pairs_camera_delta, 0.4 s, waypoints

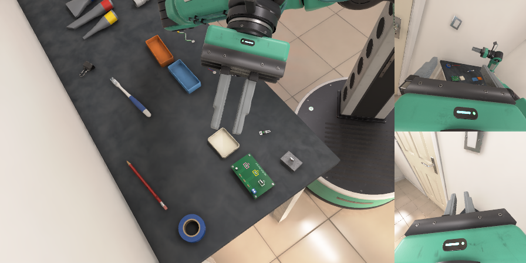R 41 -12 427, -24 97 -5, -97 -24 4, 19. L 471 69 280, -98 11 18, -10 -99 5, 110. Camera 758, -14 -43 -89

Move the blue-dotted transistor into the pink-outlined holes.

R: position x=+48 y=+51 z=+87 rotation rx=+15.6 ry=+19.6 rz=+6.8 | L: position x=+0 y=+0 z=+0 rotation rx=+0.0 ry=-0.1 rz=+0.0
